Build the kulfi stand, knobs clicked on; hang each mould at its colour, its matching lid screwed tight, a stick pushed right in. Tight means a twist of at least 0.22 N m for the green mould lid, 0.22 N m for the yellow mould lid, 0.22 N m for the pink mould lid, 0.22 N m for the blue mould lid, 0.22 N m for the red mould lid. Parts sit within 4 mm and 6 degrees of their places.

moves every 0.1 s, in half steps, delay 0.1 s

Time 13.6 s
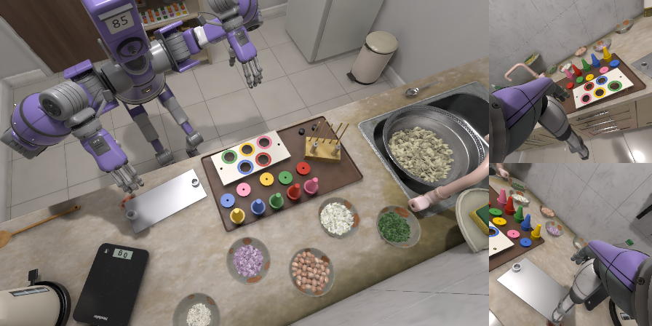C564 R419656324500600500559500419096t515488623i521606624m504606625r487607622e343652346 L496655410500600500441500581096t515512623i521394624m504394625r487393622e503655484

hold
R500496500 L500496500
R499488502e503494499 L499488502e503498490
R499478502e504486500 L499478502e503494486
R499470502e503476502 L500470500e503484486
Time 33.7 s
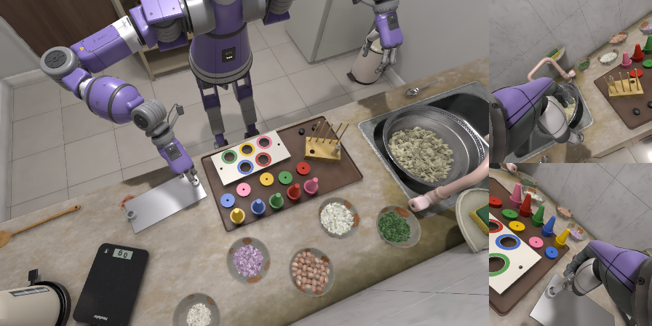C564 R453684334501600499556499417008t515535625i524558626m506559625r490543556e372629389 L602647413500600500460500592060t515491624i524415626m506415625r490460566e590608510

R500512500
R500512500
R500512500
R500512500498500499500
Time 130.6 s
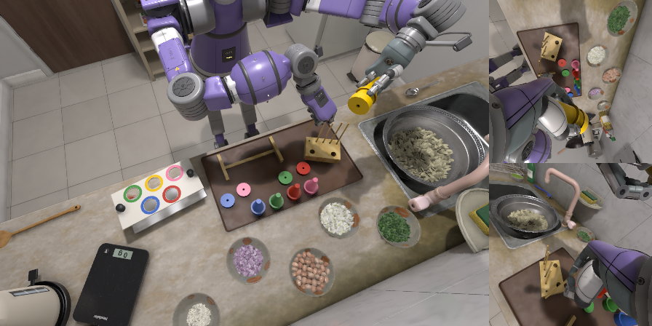C564 R554661369502598520569513429000t517537606i519553608m506544563r490542557e464625359 L569614348431506428509402484032t515477624i523431625m506430625r490456556e603624442

R458464473537536491500
R456464472537536491500
R453462473537538491500
R455464474536536493500e449500492
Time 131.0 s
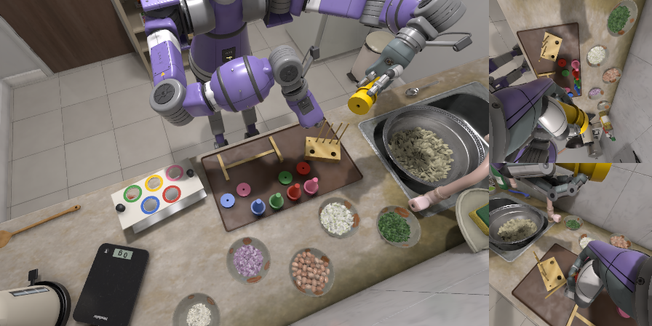C564 R546653364518588544549531419000t517537606i519553608m506545563r489543556e454626356 L569614348431506428509402484032t515477624i523431625m506430625r490456556e603624442

R455462474536536493500
R455460474536536493500
R452464475537534491500 L496500502498502496500
R452462475537534491500 L492500507496504495500
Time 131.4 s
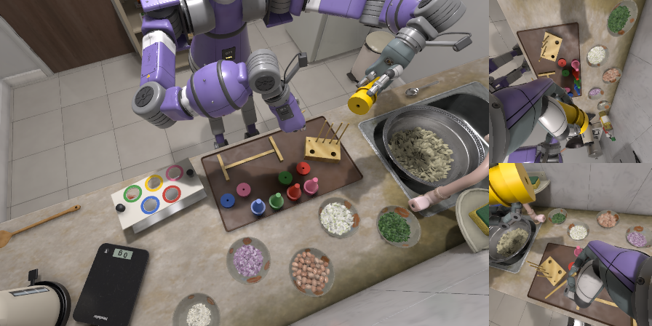C564 R536644359537572559529551419000t517537606i519553608m506545563r489543556e443627354 L569614348431506428509402484032t515477624i523431625m506430625r490456556e603624442

R449462476539536492500 L482500515491508492500
R451460477538534494500 L475500520485510489500
R451460477538532494500 L467500525483512486500
R449460476539532492500 L461500531479516484500
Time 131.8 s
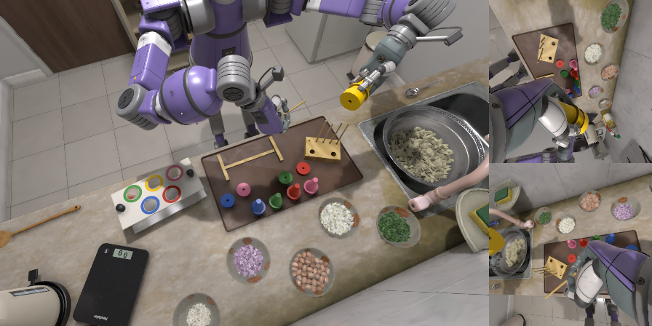C564 R526635354557552564513571431000t517537606i519553608m506545563r489543556e432629354 L564614351427505432501400492032t515477624i523431625m506430625r490456556e604625445

R446458474541534493500 L458500533478518483500
R448458475539532492500 L458500533478518483500
R448456475539530492500 L459500532478518483500
R447456476539530492500 L460498530478518483500
